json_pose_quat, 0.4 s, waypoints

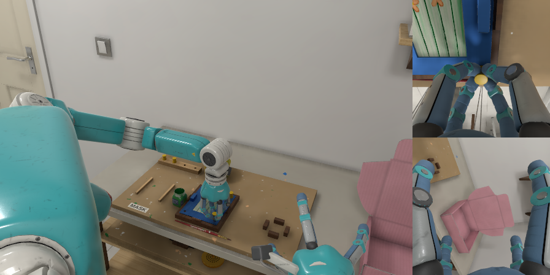R 438 -284 361, 59 78 -22, 78 -48 40, 126, tips 0 -73 123, 72 0 123, 0 72 123, -72 0 123. L 474 147 61, 1 0 -100, 100 -9 1, 7, tips 0 10 122, 10 0 123, 0 -11 123, -10 0 123. Base. Camera 104 -590 771, 37 80 -48, 91 -41 1
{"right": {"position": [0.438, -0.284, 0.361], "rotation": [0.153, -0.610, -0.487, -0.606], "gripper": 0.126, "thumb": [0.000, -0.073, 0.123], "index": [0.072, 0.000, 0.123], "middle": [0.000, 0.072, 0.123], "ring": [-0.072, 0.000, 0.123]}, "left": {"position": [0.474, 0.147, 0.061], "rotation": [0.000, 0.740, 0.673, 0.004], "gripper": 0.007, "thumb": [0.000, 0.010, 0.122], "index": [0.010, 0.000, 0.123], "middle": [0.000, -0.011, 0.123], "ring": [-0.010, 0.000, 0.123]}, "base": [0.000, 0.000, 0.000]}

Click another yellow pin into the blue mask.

{"left": {"position": [0.474, 0.147, 0.055], "gripper": 0.000, "thumb": [0.000, -0.002, 0.114], "index": [-0.010, 0.000, 0.110], "middle": [0.000, 0.008, 0.111], "ring": [0.010, 0.000, 0.111]}}
